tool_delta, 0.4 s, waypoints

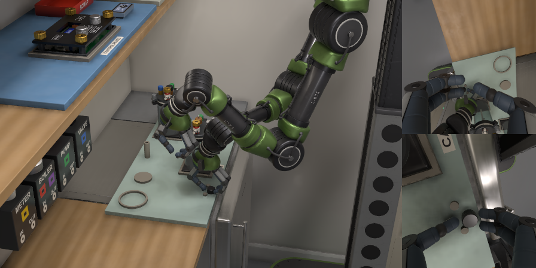R 36 1098 1588, 14 99 -6, 90 -15 -41, 31, tips 0 -24 129, 12 23 131, -12 24 130. L -67 870 1440, 0 100 0, -86 -1 52, 13, tips 0 16 129, 12 -15 131, -12 -15 130. Base. Camera 1117, 0 49 87, 100 0 0

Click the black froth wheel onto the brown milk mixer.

R500500501500500500492t500504500i500495500m500495500 L500500500500500500501t500500500i500500500m500500500 B500500500
